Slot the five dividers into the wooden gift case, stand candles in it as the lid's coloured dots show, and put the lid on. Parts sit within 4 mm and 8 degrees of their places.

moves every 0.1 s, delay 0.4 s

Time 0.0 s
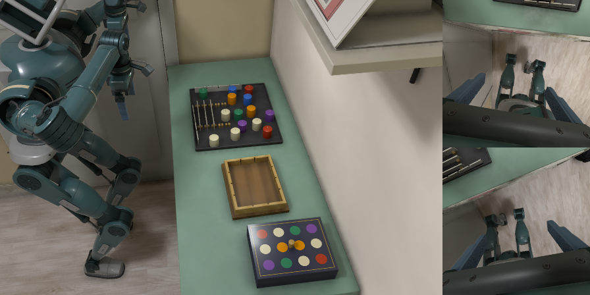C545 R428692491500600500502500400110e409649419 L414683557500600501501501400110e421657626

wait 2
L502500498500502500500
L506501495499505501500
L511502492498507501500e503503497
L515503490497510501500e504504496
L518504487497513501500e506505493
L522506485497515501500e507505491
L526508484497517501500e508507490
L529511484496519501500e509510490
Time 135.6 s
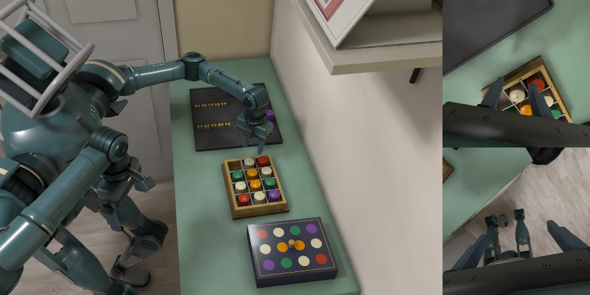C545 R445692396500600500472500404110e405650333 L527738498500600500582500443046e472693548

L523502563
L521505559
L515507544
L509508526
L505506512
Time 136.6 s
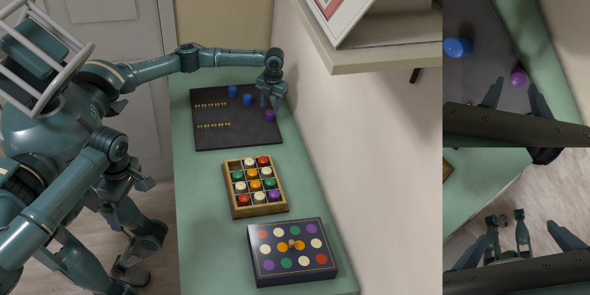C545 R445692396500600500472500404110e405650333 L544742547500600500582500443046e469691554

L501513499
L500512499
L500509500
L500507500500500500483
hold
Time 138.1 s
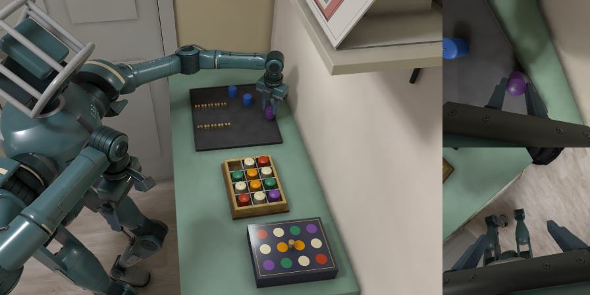C545 R445692396500600500472500404110e405650333 L544742547500600500582500443033e469691553

L476493453
L472496447
L472499447
L472501445
L472501446e505502493
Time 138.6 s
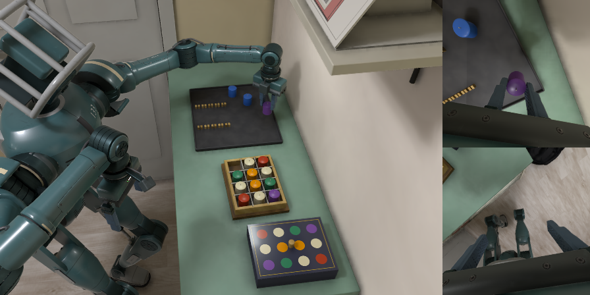C545 R445692396500600500472500404110e405650333 L537732533500600501582500443033e467688557

L472500446e508499490
L471500445e511502485
L472502447
L473503449
L480504462499500500500
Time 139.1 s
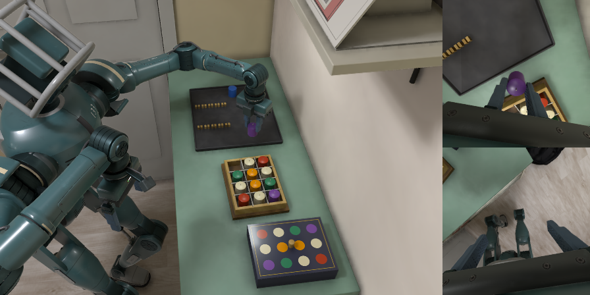C545 R445692396500600500472500404110e405649333 L523732506500600501582500443033e468690555

L488505477
L495504490
hold
L500500500
hold
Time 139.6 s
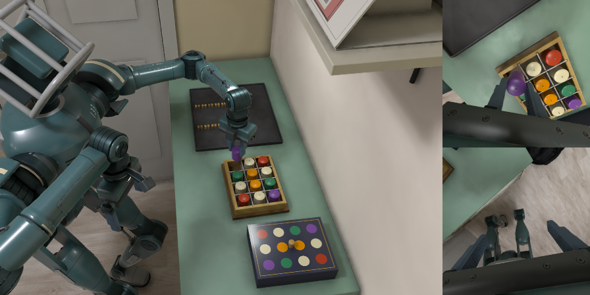C545 R445692396500600500472500404110e405650333 L511733481500600500582500443033e474692545

hold
L500506500
L500513500
L500519500
L500522500
L500520501
L500516501
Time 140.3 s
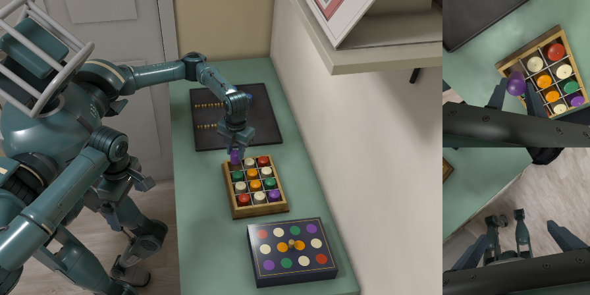C545 R445692396500600500472500404110e405650333 L510736479500600500582500443033e475694544

L500509500
L500504500500500500510
hold
hold
hold
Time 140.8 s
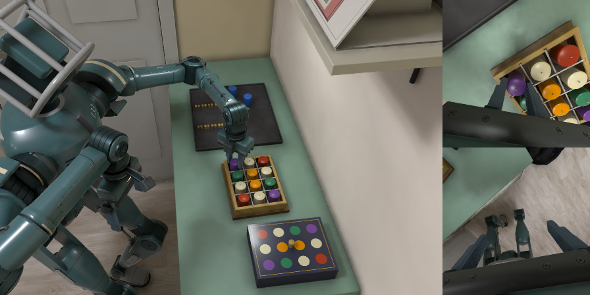C545 R445692396500600500472500404110e405650333 L510746479500600500582500443033e474698545

L500498499
L500490499
L501481499500501500500e503489499
L505477498500504500500
L511477496500509500493
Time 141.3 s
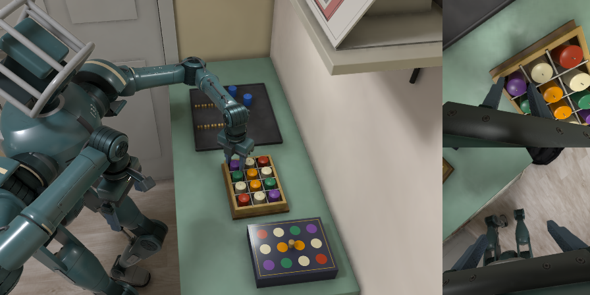C545 R445692396500600500472500404110e405650333 L510746479500600500582500443043e474698545

L522481491500518500500
L532486487500526500500
L536491485501529500500
L535495485501529500500
L535498486500529500500
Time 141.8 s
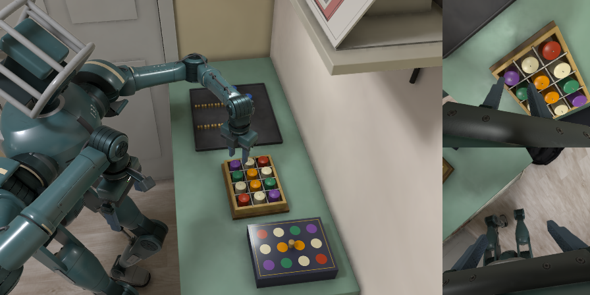C545 R445692396500600500472500404110e405650333 L515735477500600500572500431036e477693540

L536500486500529499500
L536503486500529499500
L534504486500528499500
L526506489500522499500
L516507494500513499500
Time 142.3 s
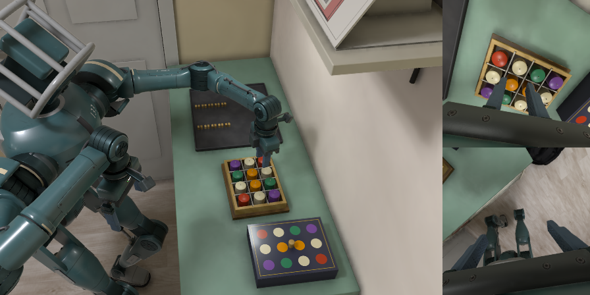C545 R445692396500600500472500404110e405650333 L533732470499600500530500405036e483690526

L508504498500506499500
hold
hold
L500501500
hold
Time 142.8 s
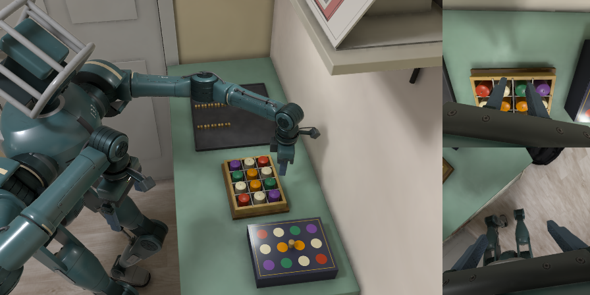C545 R445692396500600500472500404110e405650333 L547734465500600500492500400036e486687508

hold
B501498495
B505492482
B511483464
B515476449
B517473442
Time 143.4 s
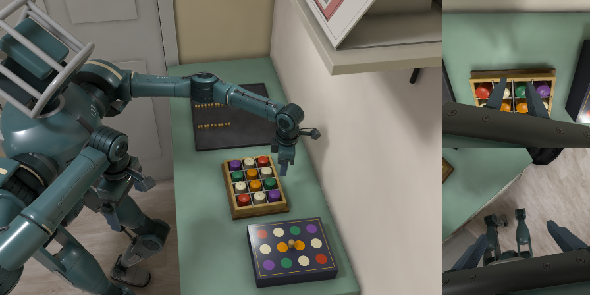C545 R445692396500600500472500404110e405650333 L547735465500600500491500400036e486687507

B516474443
B514478451
B510484465
B505493484
hold
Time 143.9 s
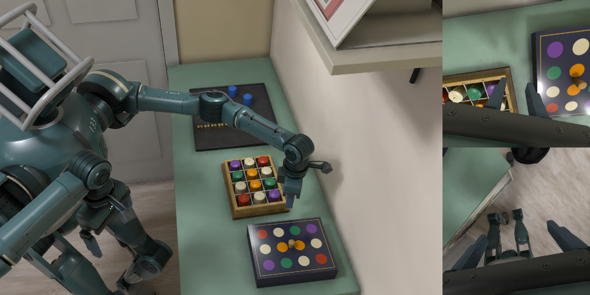C545 R437692373500600500456500410110e385650316 L549735423500600500474500403036e497687472

hold
hold
hold
hold
hold
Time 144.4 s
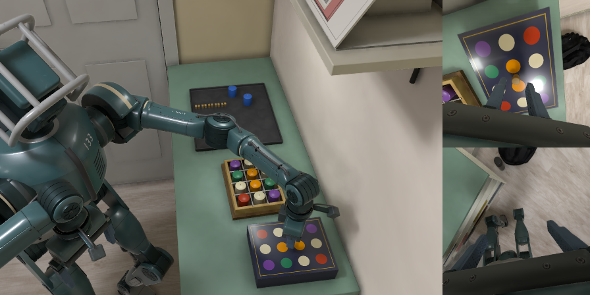C545 R432692362500600500448500414110e377650311 L548735403500600500466500406036e499687459

L500506498
L500513496
L500516497
L500515499
L500511500
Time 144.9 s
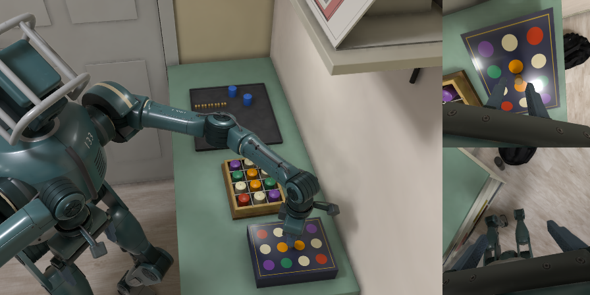C545 R432692362500600500448500414110e377650311 L548735403500600500466500406036e499687459

L500506500500500500464
L500503500
hold
hold
hold
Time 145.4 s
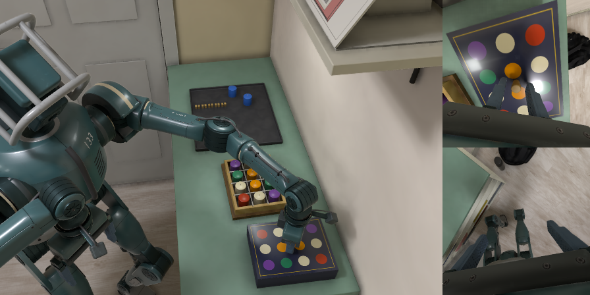C545 R432692362500600500448500414110e377650311 L548742401500600500466500406036e499691458

hold
L500499500
L500495500
L500489500
L500483500
L500479501
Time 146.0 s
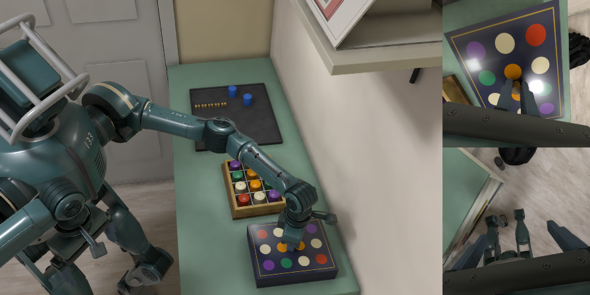C545 R432692362500600500448500414110e377650311 L548742401500600500466500406015e499691458

L498475505500496500500
L496474511500491500500
L493479522500484500500
L489487532500477501500e506501542
L487491537499473501500e505501547
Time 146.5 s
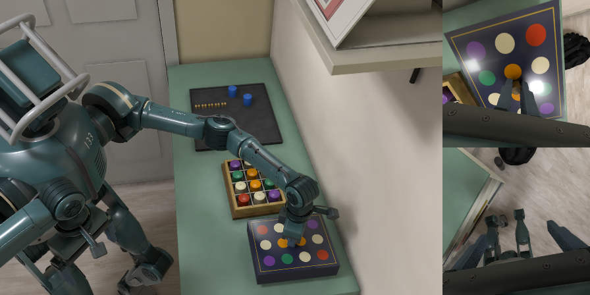C545 R432692362500600500448500414110e377650311 L548734402500600500467500406015e499687459

L487493537500473501500
L487496536500473501500
L487498536500473500500
L487499537500473500500
L487500537500473501500
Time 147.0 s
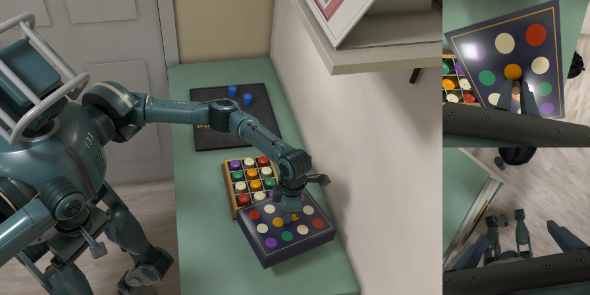C545 R432692362500600500448500414110e377650311 L543726415501600499500499400015e501686476

L487500536500473501500
L487500536500473501500
L487500537500473500500
L488500537501472500500e484497536
L488501536500473501500e483494534
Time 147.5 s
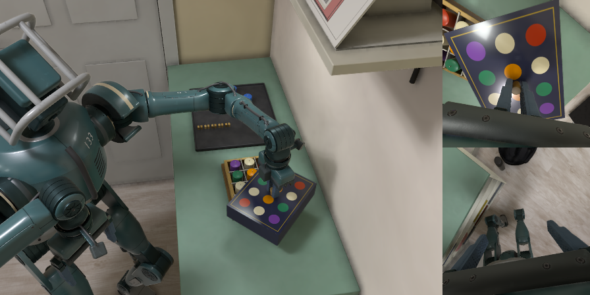C545 R432692362500600500448500414110e377650311 L535724435500600500550499413015e499689498

L488502535500474501500
L491503526500481500500
L494504515500489500500
L497503507500495500500
L500501502
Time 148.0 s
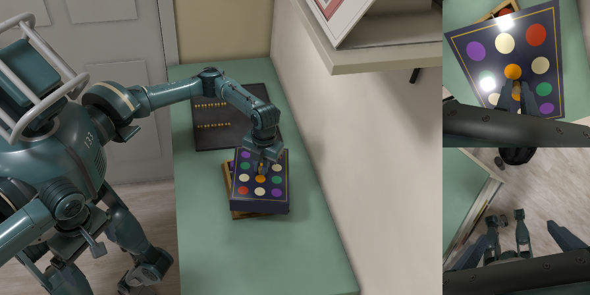C545 R432692362500600500448500414110e377650311 L528725456500600500587500451015e490688518

hold
hold
L500504499501500500500
L499509499
L499511499
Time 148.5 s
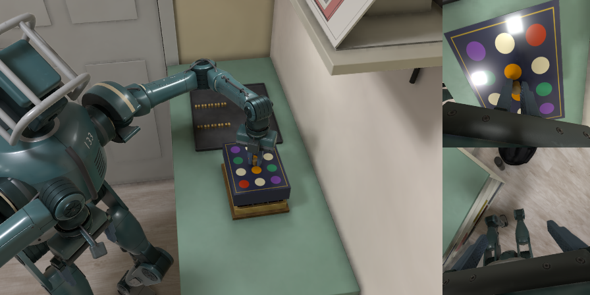C545 R432692362500600500448500414110e377650311 L525726464500600499595500469015e485688526

L500511500
L500509500
L500507500
L500507500
L500508501
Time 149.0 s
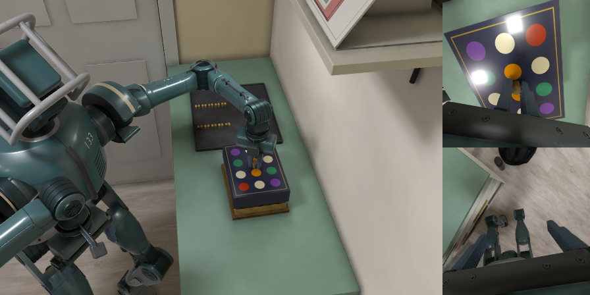C545 R432692362500600500448500414110e377650311 L524730463500600500595500469015e485688525

L500509500
L500510500
L500509500
L500508500
L500507500
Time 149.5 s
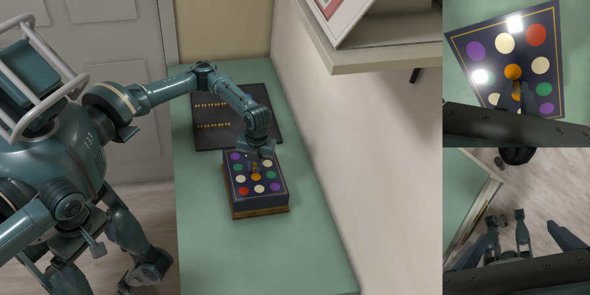C545 R432692362500600500448500414110e377650311 L524735464500600500595500469015e484690526

L500505500
hold
hold
L500502500
L500501500500499500517
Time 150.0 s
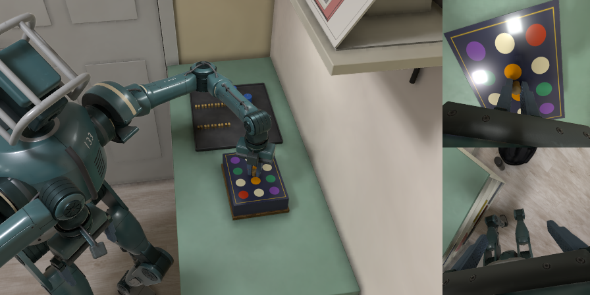C545 R432692362500600500448500414110e377650311 L524739463500600500595500469015e484690526

L500500500
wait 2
L500498500500500500518
L500490500
L499480500
L496470499
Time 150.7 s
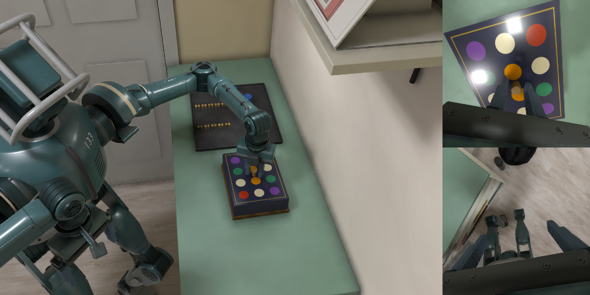C545 R432692362500600500448500414110e377650311 L525739463500600500595501470032e484690526

L493464498
L489463497
L485466497
L487473497
L491483498
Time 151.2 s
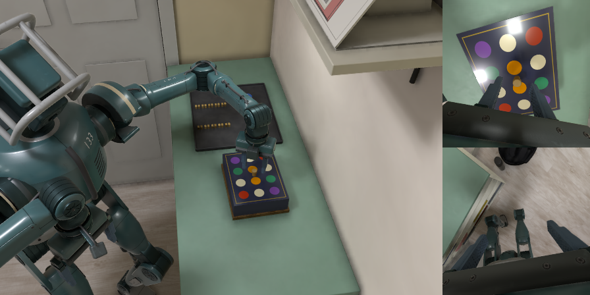C545 R432692362500600500448500414110e377650311 L523729463500600500595500470050e485688525

L495492499
hold
hold
hold
hold
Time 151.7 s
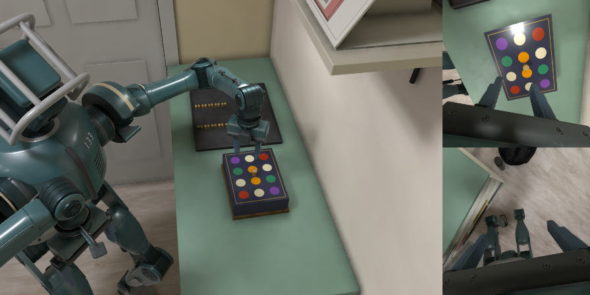C545 R432692362500600500448500414110e377650311 L517714462500600500595500470050e486686524

hold
L500500501
hold
hold
hold
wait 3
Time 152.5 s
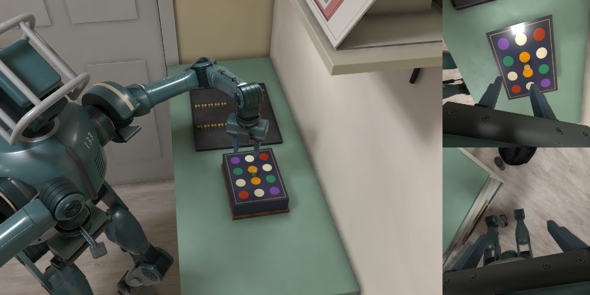C545 R432692362500600500448500414110e377650311 L517714462500600500595500470050e486686524

hold
hold
hold
hold
hold
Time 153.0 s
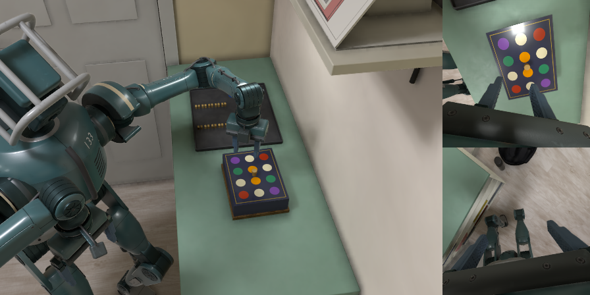C545 R432692362500600500448500414110e377650311 L517714462500600500595500470050e486686525

hold
hold
hold
hold
hold
